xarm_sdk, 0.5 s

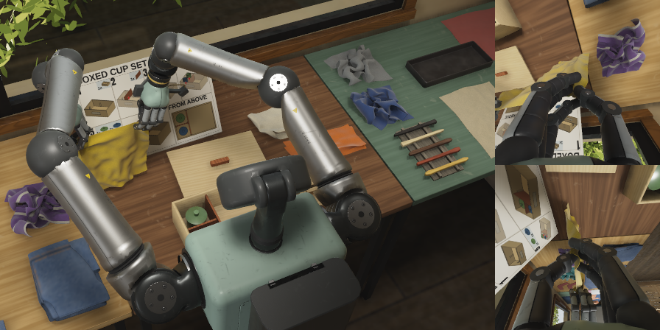R 629 79 255, -3 34 -94, -100 -3 3, 0, tips 0 -8 145, 23 -4 145, 0 8 148, -23 3 146. L 634 270 260, -3 -10 -99, 37 92 -10, 0, tips 0 3 144, 23 -4 145, 0 -14 148, -23 3 145. Base. Camera -522 378 1554, 55 -30 -78, -42 -91 5
right.set_servo_cartesian([629.2, 78.6, 255.2, 178.5, 19.7, -88.8])
right.set_gripper_position(0)
right.move_thumb(0.0, -8.3, 145.2)
right.move_index(23.0, -4.1, 144.9)
right.move_middle(0.0, 8.0, 148.5)
right.move_ring(-23.0, 2.5, 145.8)
left.set_servo_cartesian([633.8, 270.3, 260.4, -174.2, 0.6, 158.4])
left.set_gripper_position(0)
left.move_thumb(0.0, 2.5, 144.1)
left.move_index(23.0, -3.7, 145.5)
left.move_middle(0.0, -14.4, 147.6)
left.move_ring(-23.0, 3.4, 145.0)
base.move(0.0, 0.0, 0.0)

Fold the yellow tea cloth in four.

right.set_servo_cartesian([631.1, 76.4, 260.1, 178.3, 20.1, -89.5])
right.move_thumb(0.0, 0.6, 141.0)
right.move_index(23.0, -3.8, 145.3)
right.move_middle(0.0, -1.2, 145.0)
right.move_ring(-23.0, 0.8, 144.5)
left.set_servo_cartesian([636.4, 269.5, 264.2, -174.0, 0.6, 162.8])
left.move_thumb(0.0, -2.6, 141.6)
left.move_index(23.0, -3.4, 145.4)
left.move_middle(0.0, -6.4, 144.9)
left.move_ring(-23.0, 3.7, 144.9)
base.move(0.0, 0.2, 0.0)
